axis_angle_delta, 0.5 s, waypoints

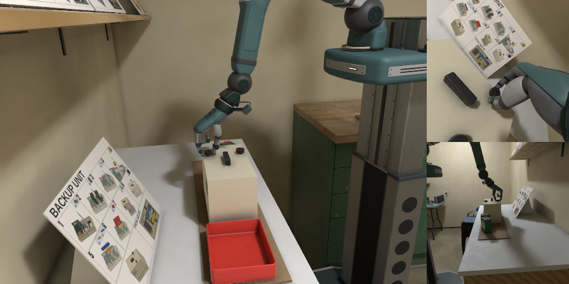R 585 18 183, 0 -2 -100, 100 4 0, 9, tips 15 30 124, 15 64 125, 7 44 66. Camera 785 1007 587, -20 -92 -35, -97 23 -5

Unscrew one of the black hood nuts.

position: 0.0 0.0 0.0; gripper: 1.5; thumb: 0.0 -0.5 0.0; index: 0.0 0.5 0.0; middle: 0.0 0.1 0.0
